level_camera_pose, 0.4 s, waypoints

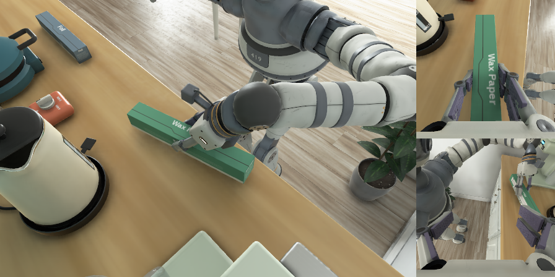R -90 316 677, 55 61 -57, -65 -11 -75, 120. L -74 474 353, -55 76 35, 54 1 84, 44. Camera 1449, -5 81 59, 100 6 0
R477579419555561443435489425120 L481618338445576535554501584044

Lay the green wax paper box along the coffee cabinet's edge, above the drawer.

L507619327452576544567500574042
